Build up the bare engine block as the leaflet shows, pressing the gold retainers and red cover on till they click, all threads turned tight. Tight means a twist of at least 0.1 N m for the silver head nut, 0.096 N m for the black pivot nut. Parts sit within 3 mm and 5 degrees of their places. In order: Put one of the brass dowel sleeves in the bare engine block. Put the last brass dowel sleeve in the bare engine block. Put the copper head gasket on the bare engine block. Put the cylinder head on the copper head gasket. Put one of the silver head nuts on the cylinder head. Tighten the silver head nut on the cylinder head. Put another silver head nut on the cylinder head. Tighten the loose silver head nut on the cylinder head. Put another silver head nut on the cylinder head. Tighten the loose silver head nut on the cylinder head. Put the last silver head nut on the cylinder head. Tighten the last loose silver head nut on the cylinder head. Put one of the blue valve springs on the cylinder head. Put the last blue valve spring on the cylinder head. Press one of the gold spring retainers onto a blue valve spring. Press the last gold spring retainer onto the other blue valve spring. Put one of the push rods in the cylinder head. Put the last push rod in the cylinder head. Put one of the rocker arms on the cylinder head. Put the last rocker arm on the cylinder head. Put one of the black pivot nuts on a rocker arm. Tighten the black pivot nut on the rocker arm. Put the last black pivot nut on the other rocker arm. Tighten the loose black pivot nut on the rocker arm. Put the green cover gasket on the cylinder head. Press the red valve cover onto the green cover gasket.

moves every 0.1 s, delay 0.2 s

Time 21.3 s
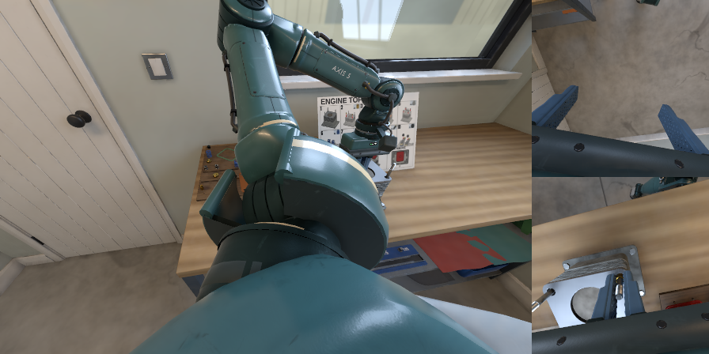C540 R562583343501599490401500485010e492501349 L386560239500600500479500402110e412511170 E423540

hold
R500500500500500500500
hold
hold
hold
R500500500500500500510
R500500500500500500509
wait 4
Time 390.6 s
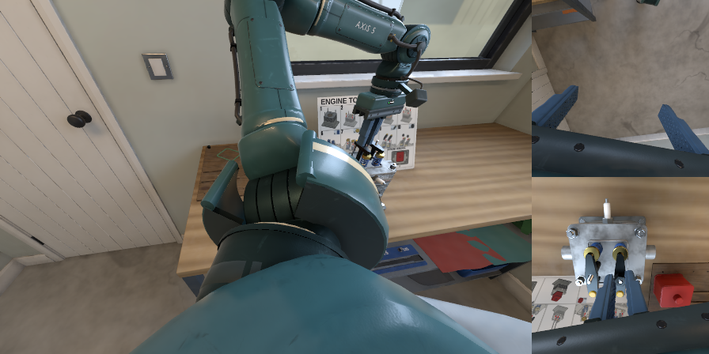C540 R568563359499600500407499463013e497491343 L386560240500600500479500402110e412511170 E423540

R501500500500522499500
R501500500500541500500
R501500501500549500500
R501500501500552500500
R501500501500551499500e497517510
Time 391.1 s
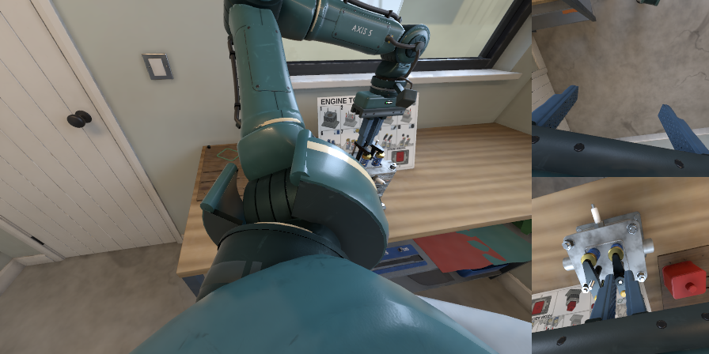C540 R568563358499600500400499503013e495497348 L386560239500600500479500402110e412511170 E423540

R500500501500551499500
R500500501500552500500
R500500501500551500500
R500500501500551499500e499514507
R500500501500551499500
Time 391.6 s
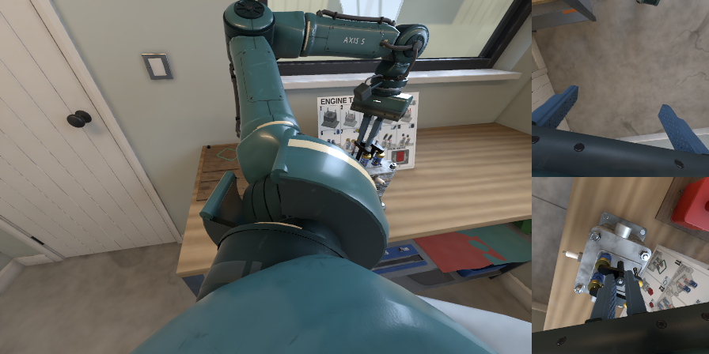C540 R568562358499600500447499585013e493507353 L386560239500600500479500402110e412511170 E423540

R500500501500551500500
R500501501500550500500
R500501500500550499500
R500501500500550499500e500509503
R500501500500550500500
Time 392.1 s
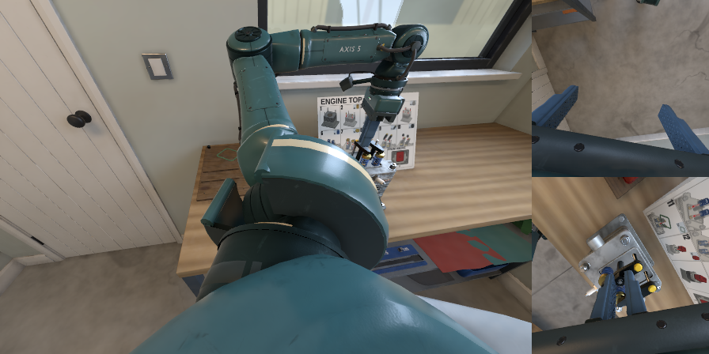C540 R568563359499600500539500592013e493514356 L386560240500600500479500402110e412511170 E423540

R500501500500551500500
R499501500500551500500
R499501500500551500500
R499501500500551499500
R499501500500550499500
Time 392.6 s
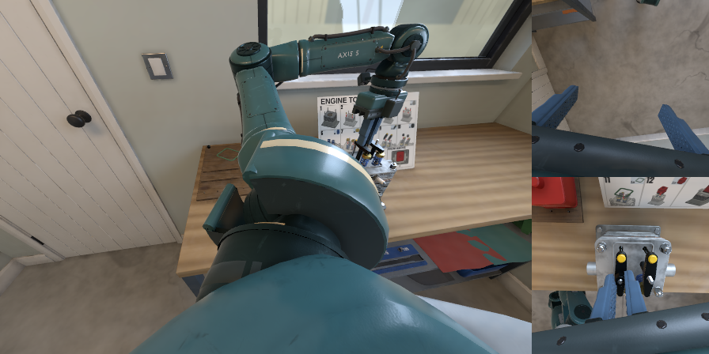C540 R568562359499600500598501521013e494520358 L386560239500600500479500402110e412511170 E423540

R499501500500541500500e500503501
R499501500500531500500
R499501500500522500500
R499501500500515501500
R499501500500508501500
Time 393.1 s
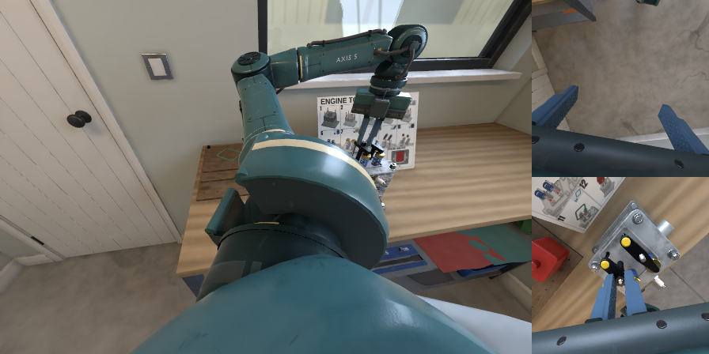C540 R568562359500600500586500448013e494522359 L386560240500600500479500402110e412511170 E423540

hold
hold
R499501501500500500510
R499501501500500500508
hold
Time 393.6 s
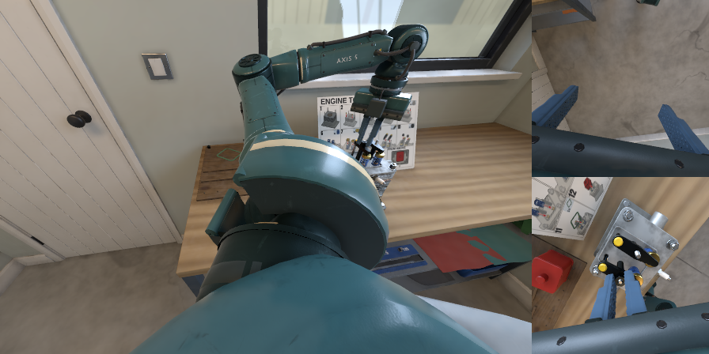C540 R568562359499600500580501440013e495523359 L386560240500600500479500402110e412511170 E423540

hold
R500500499
hold
hold
hold
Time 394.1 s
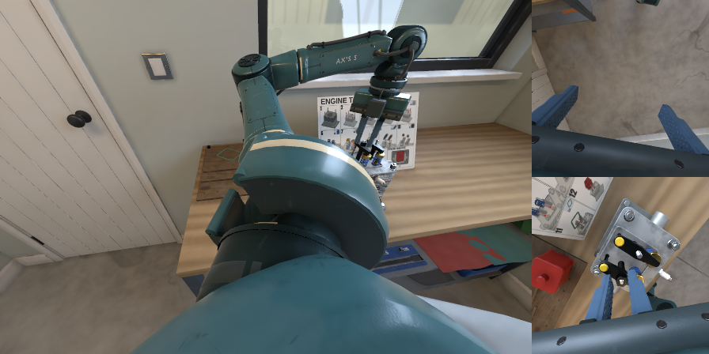C540 R568563359499600500580501440021e494523359 L386560239500600500479500402110e412511170 E423540

R499489500e500493498
R498480501500499500505e499486496
R492479504499494500500e493481493
R484485509498488500500e483479489
R475496514497480500500e475485488
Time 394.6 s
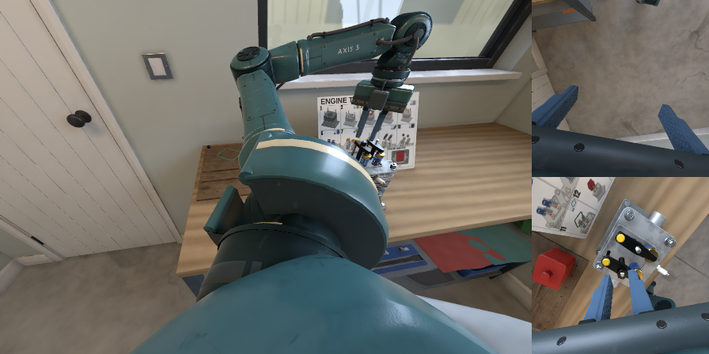C540 R566556359499600500582501443026e493517358 L386560240500600500479500402110e412511170 E423540

R469507517497472500500e470493488
R465513519496469501500e468497488
R463514519496469501500e469499487
R464514519496470500500e471499486
R464515520496470500500e474500486
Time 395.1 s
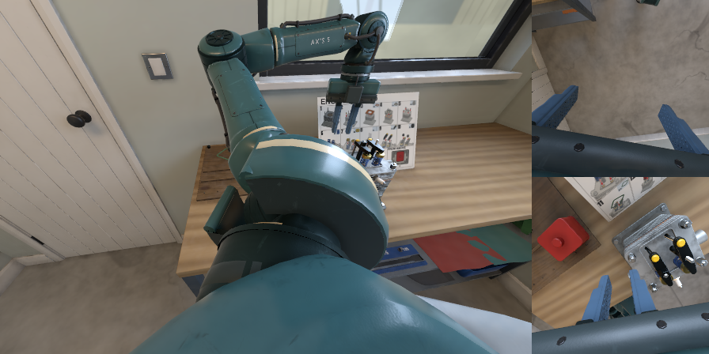C540 R549559368500600493599499489026e477513351 L386560240500600500479500402110e412511170 E423540

R464515521496469500500e476501486
R465514520496470500500
R464514521497470499500
R464514521498470498500
R465514521498470497500
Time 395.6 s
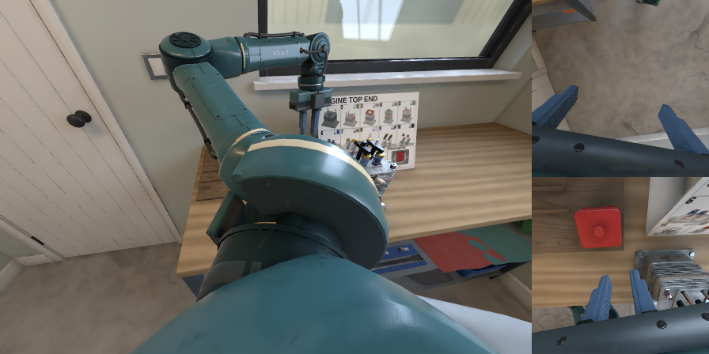C540 R529568380507599488589499546026e464515343 L386560239500600500479500402110e412511170 E423540

R465514521497470497500
R465514521497470497500
R465514522498470498500
R464514522498470498500
R465514522498470497500
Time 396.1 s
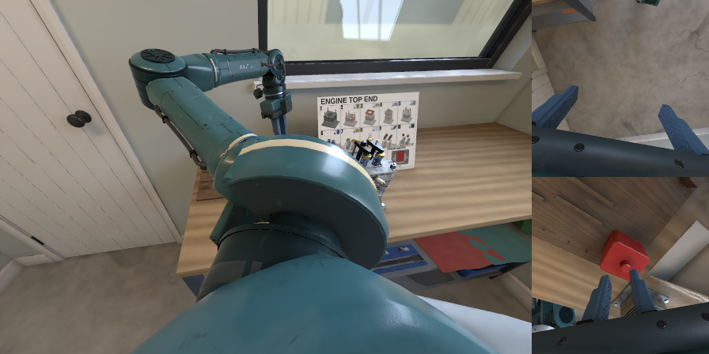C540 R508576392520598492544499590026e454520336 L386560239500600500479500402110e412511170 E423540

R464514523499469496500
R464514523500469496500e489508489
R464514523501470496500e491506491
R464513523501470497500
R463514524501469497500
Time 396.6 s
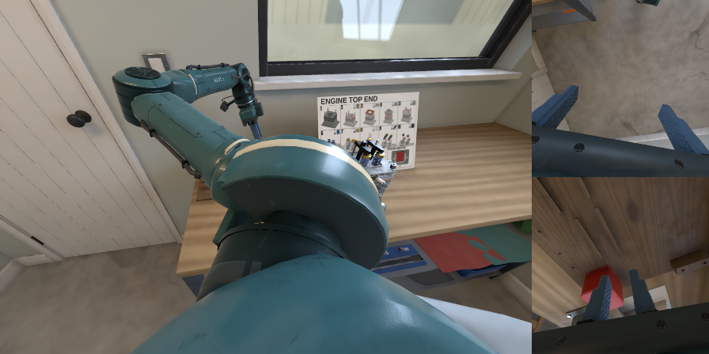C540 R490584403528596503493499600026e448525331 L386560239500600500479500402110e412511170 E423540

R462515523501470497500
R462514523502470496500
R462514523502469496500e498507500
R462514523502470497500
R462514524503470499500
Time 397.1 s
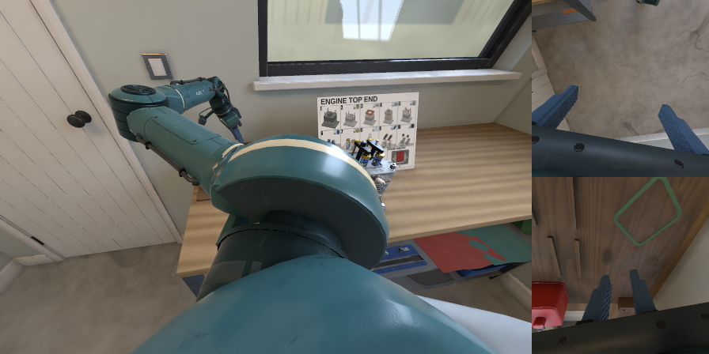C540 R470592416527594522438499579026e445531329 L386560239500600500479500402110e412511170 E423540

R462514524504470499500
R461514523504469499500
R460515522503469499500e507507509
R461515522503470499500e511506514
R463513521504472499500
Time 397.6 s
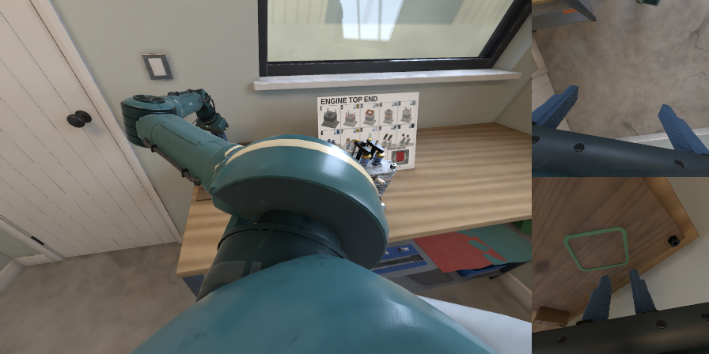C540 R449599429511591539405498532026e447536333 L386560239500600500479500402110e412511170 E423540

R467511518503475499500
R474510514502480500500
R482507510502486500500
R491503505501492500500
R497501502
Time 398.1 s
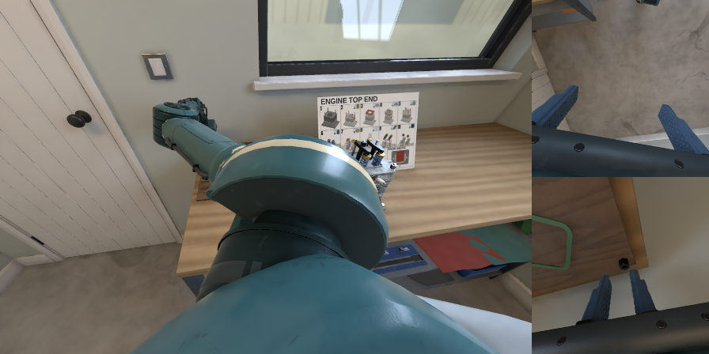C540 R432605437494589545400499490026e454542340 L386560239500600500479500402110e412511170 E423540

hold
R500500500
R500501500
R501507500501499501500
R502514501501498501500
R501515501
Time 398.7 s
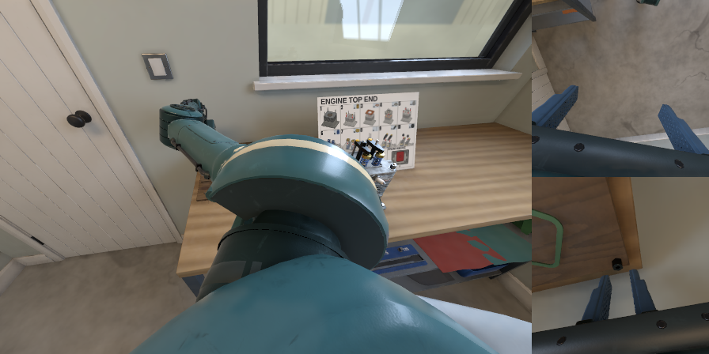C540 R432606438493589546401498488026e454543341 L386560239500600500479500402110e412511170 E423540

R500511501
R500506500
hold
hold
R500500500499500500474
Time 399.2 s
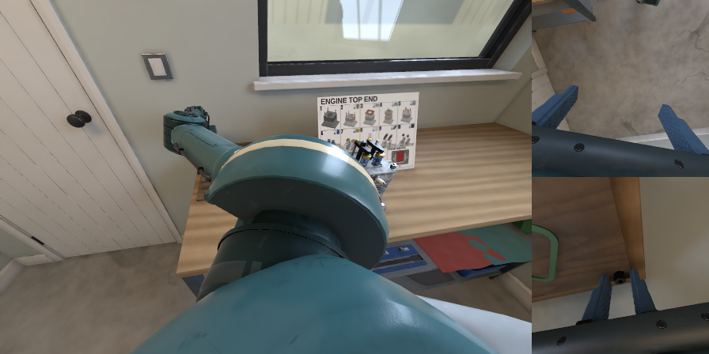C540 R432611438491588546401498486026e455546342 L386560239500600500479500402110e412511170 E423540

hold
hold
hold
hold
hold
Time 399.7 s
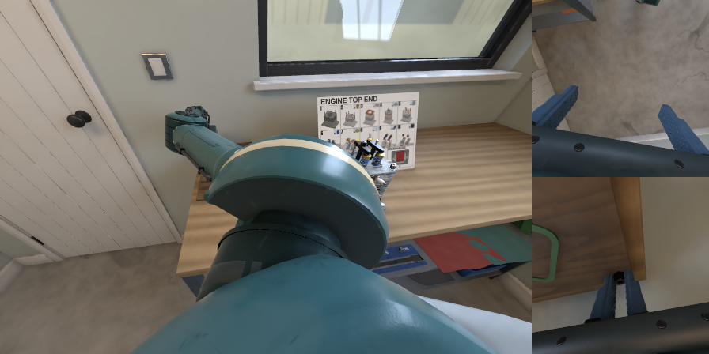C540 R432611438491589545401498486013e456546342 L386560239500600500479500402110e412511170 E423540

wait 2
R501489500
R503478498
R512471493501501500500e487469488
R523471488
R535475482500502500500
R543481478499503499500
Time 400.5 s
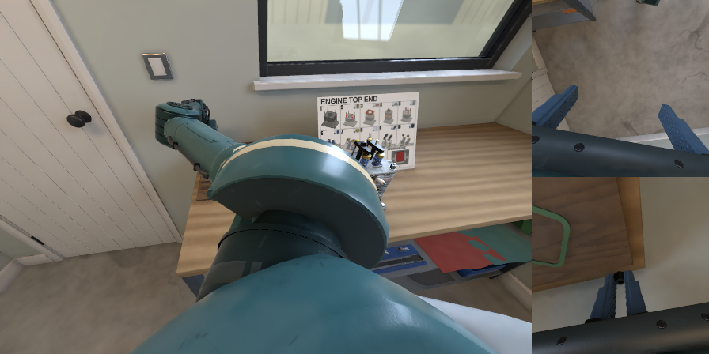C540 R436602436491588546401497487013e451533337 L386560239500600500479500402110e412511170 E423540

R545485476
R546485476500502499500e502463487
R547484476500503500500e507463489
R547485476500503500500e510467492
R545485477500503499500e511470492
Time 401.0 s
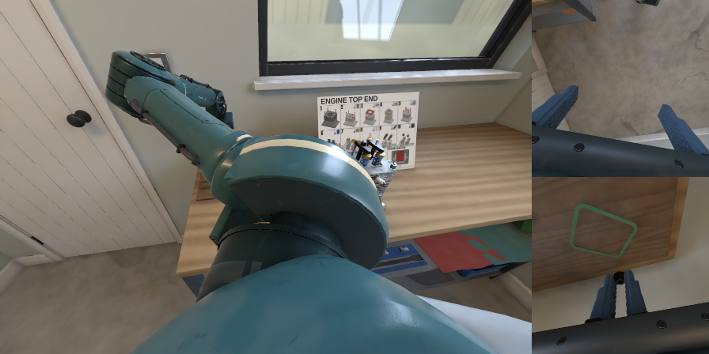C540 R459592424493588547401498490013e451513329 L386560240500600500479500402110e412511170 E423540

R545485477
R547485476500502500500
R547485476499503500500
R545485476499503500500
R545485476500503499500e518477495
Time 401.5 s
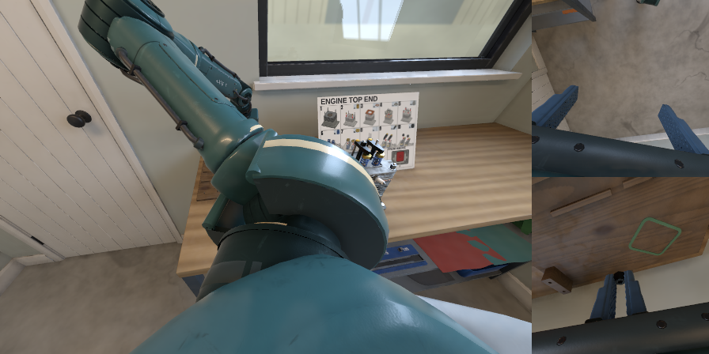C540 R484584411495588547400498494013e458497325 L386560239500600500479500402110e412511170 E423540

R545484477
R546484476500502500500
R545484476499503500500
R544483476499503500500
R544482477500503500500e520485496
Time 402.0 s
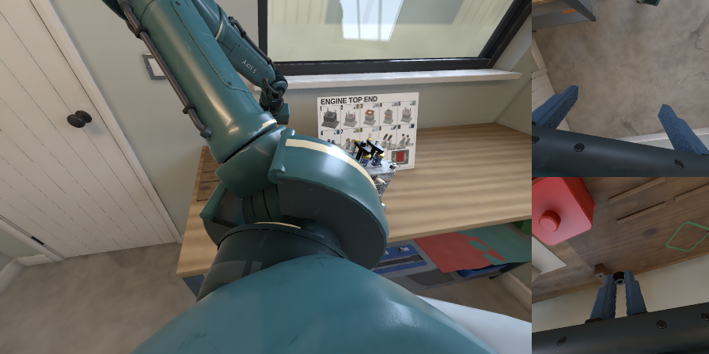C540 R511574396498588547400498499013e468486323 L386560239500600500479500402110e412511170 E423540

R545482476e522485496
R545482476500502499500e520488498
R544483477500503499500e520489499
R544485476499503500500e523490500
R545487475499503500500e520496507
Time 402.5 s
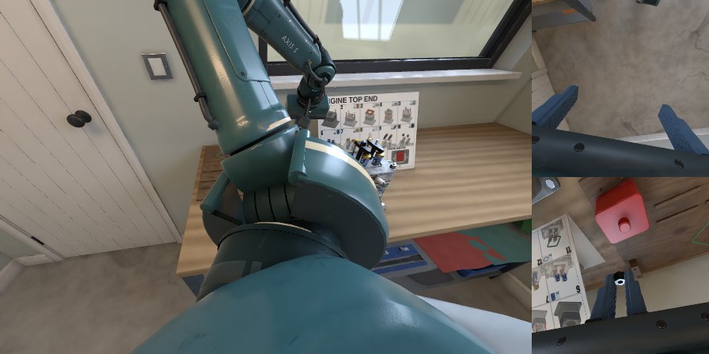C540 R533565384500588548400498503013e480478321 L386560239500600500479500402110e412511170 E423540

R546489476e517503515
R545490476500502499500e516509523
R546491475500503499500e518513527
R546491476500503500500e524514527
R543492477500502500500e526518529
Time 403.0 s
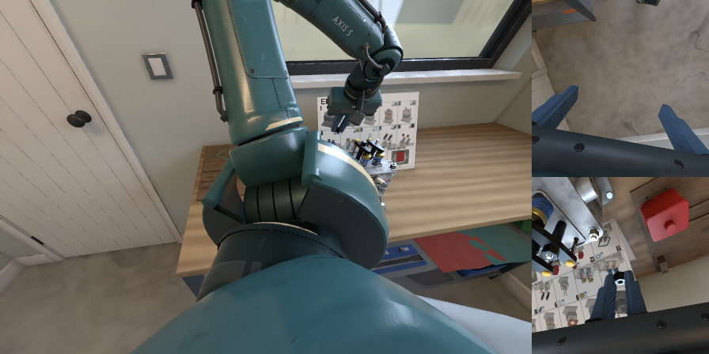C540 R558558371502588547400499507013e491480330 L386560239500600500479500402110e412511170 E423540

R536494480500502500500e524522530
R525501487e519522526
R514508494e512518518
R506507498e505510509
R501502499
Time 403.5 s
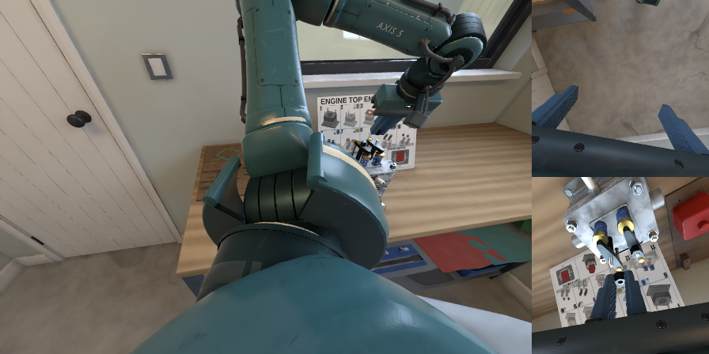C540 R577556361504588548401498510013e503490343 L386560239500600500479500402110e412511170 E423540

hold
hold
hold
R500502499
R500503499
R500504499
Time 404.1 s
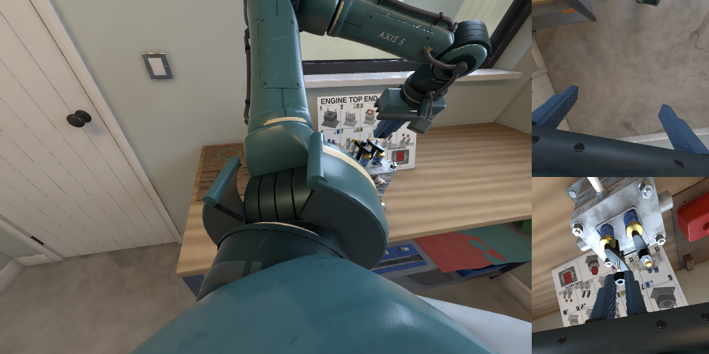C540 R578557361504588548401499510013e503491344 L386560239500600500479500402110e412511170 E423540

R500505500
R499506500
R499506500
R499507500
R500500500
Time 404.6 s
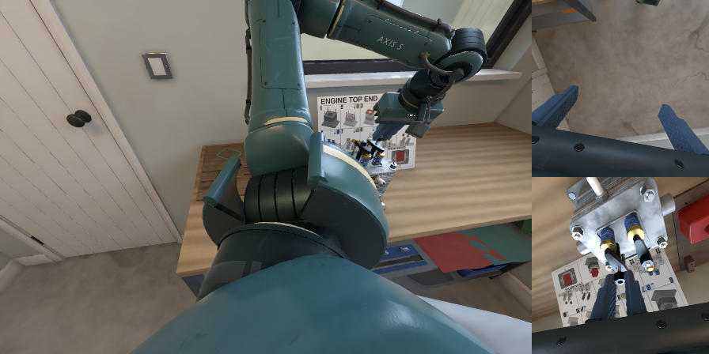C540 R578559360504587548401499511013e503491344 L386560240500600500479500402110e412511170 E423540

R500500500499500501500
hold
hold
hold
hold
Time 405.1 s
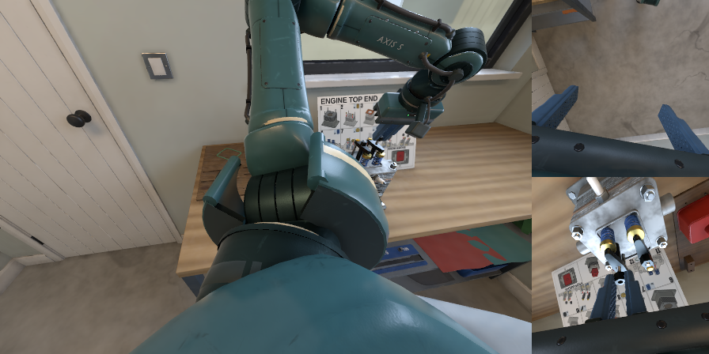C540 R578559360504588548401499511013e504491344 L386560239500600500479500402110e412511170 E423540

hold
R500500502
R501500503
R501502502
R500505500e500506505
R500506500e500508507
R500506500e500507506
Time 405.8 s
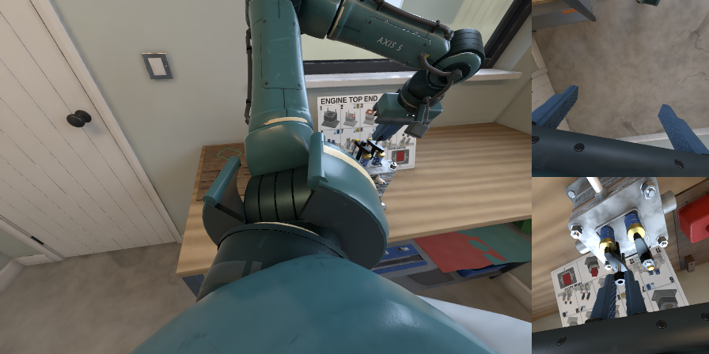C540 R578560361504588548401499511013e504492345 L386560239500600500479500402110e412511170 E423540

R500505500e500506505
R500505500e500506505
R500505499
R500500500
hold
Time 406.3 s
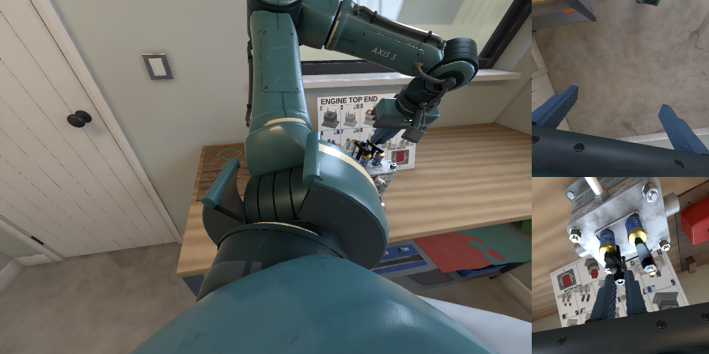C540 R578561361504587549401499511013e504495348 L386560240500600500479500402110e412511170 E423540

hold
hold
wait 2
R500500500500500500510
R500500499499500500508
hold
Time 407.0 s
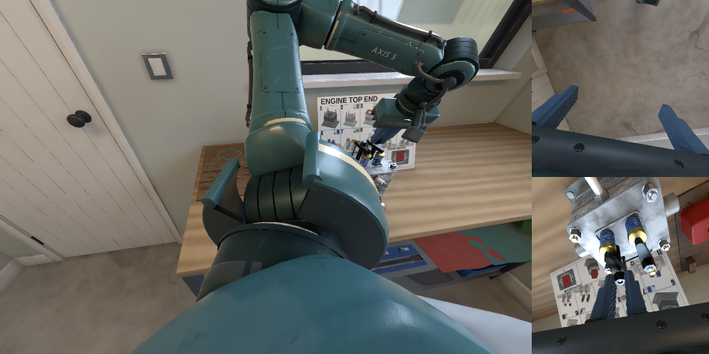C540 R578561361504587548401499511019e504495348 L386560239500600500479500402110e412511170 E423540

hold
hold
R500500500495500500500
R500500500490500501500
R500501500488500501500
R500501499487500501500
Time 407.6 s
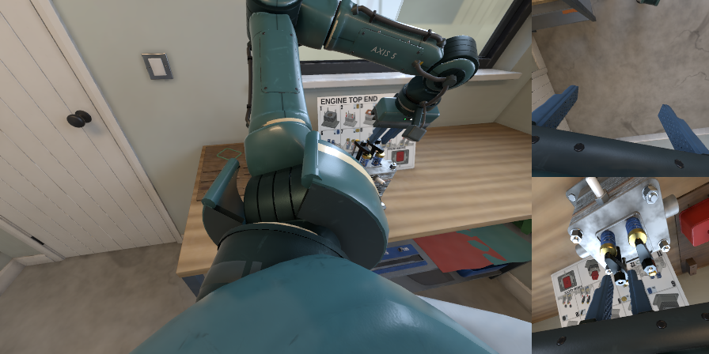C540 R578561361503591541401499511021e503497349 L386560239500600500479500402110e412511170 E423540

R500500499487500501500
R500499500488500502500
R500499500488500502500
R500499499487500501500
R500500499487500501500
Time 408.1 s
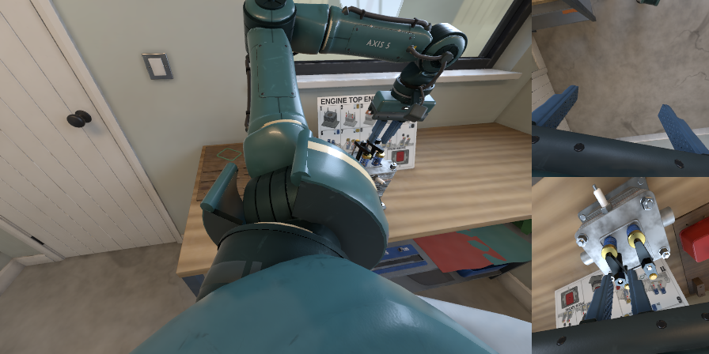C540 R578561361501598520401499511021e502502352 L386560239500600500479500402110e412511170 E423540

R500500500488500501500
R501499500493500501500
R500499500498500500500
R500500499
R500500500500500500479
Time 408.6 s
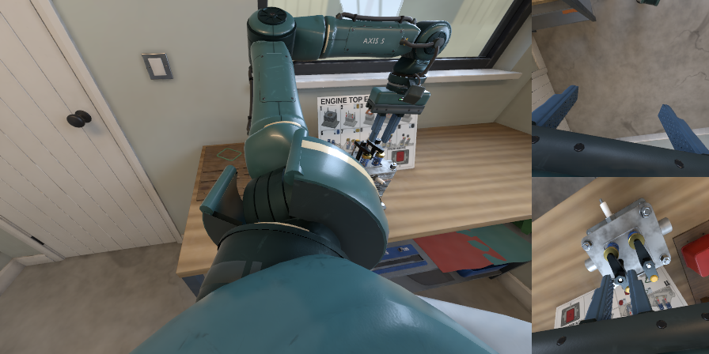C540 R578561360499600501401499511021e503506354 L386560239500600500479500402110e412511170 E423540

R500500500
hold
hold
hold
hold
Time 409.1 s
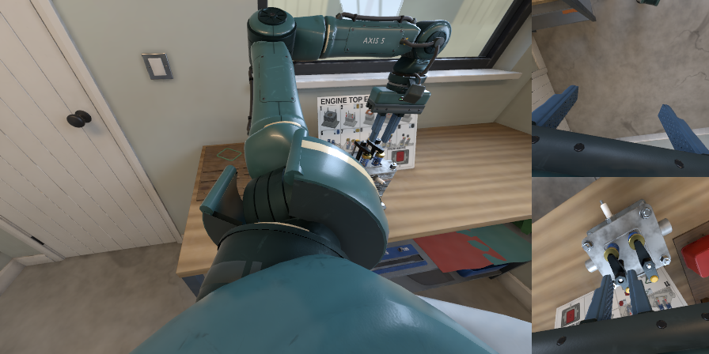C540 R578561360499600501401499511014e503506354 L386560239500600500479500402110e412511170 E423540

R500500500500502500500
R500501500500519500500
R500501500500539500500
R500501500500548500500e500510505
R500501500500550501500
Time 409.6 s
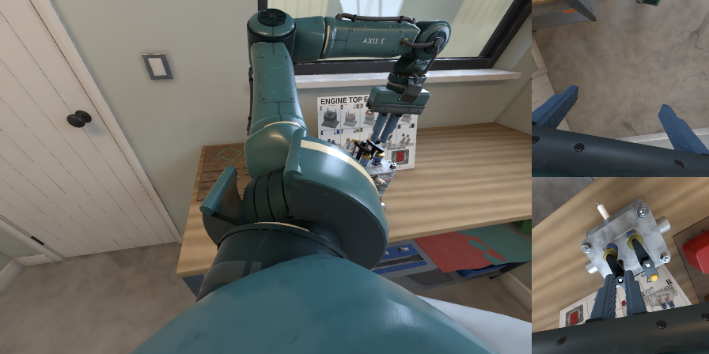C540 R578561360499600501405499531013e503508355 L386560239500600500479500402110e412511170 E423540

R500501501500551501500
R500501501500550500500
R500501501500550500500
R500501500500551500500
R500501500500550500500
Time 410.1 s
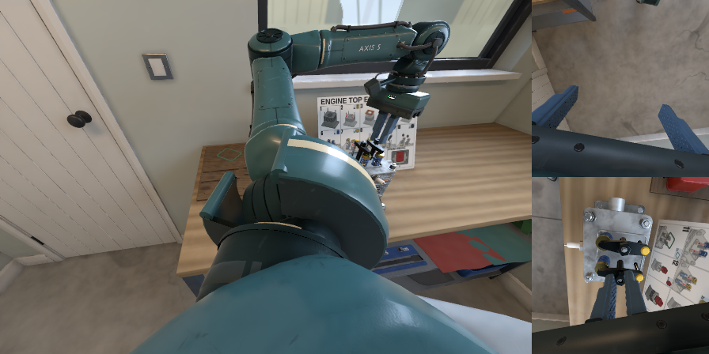C540 R578561360499600501469499595013e503515358 L386560240500600500479500402110e412511170 E423540

R500501500500550500500e501506502
R500502500500551501500
R500502500500550501500
R500502500500550500500
R499502500500551500500
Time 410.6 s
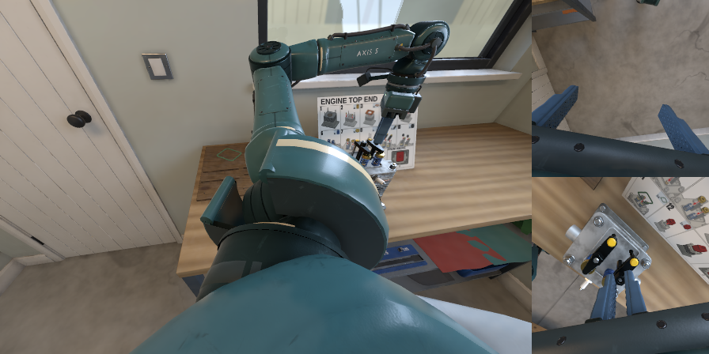C540 R578561360499600501560500580013e504519359 L386560239500600500479500402110e412511170 E423540

R499502500500551501500
R499502500500550501500
R499502500500550500500e500504501
R499502500500550501500
R499502500500550501500
